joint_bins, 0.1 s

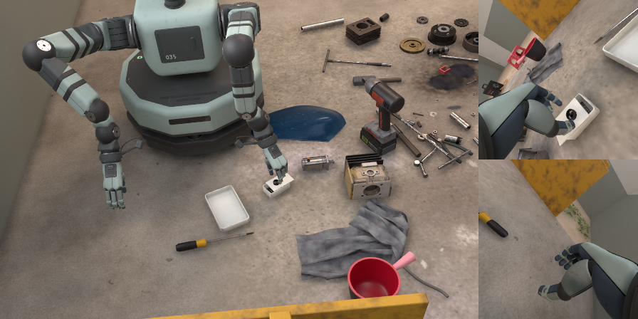R joints 117 36 40 111 36 28 -25, 542 -203 174, 6 0 -100, 100 0 6, 53, tips 13 6 104, 17 72 105, 3 72 105, -11 72 102. L joints 111 -5 1 122 26 40 47, 418 265 61, -1 0 -100, -86 -50 0, 21, tips 13 -16 105, 13 -63 105, 5 -37 63, -8 -34 55. Torso joints 15. Camera 1550 200 1323, -70 -3 -72, 5 99 -9

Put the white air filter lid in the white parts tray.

128 128 128 128 128 128 128 167 128 128 128 128 128 128 128 128 128 128 128 128 124 128 127 125 128 129 128 67 128 128 128 128 128 128 128 128 128 128 128 128 128
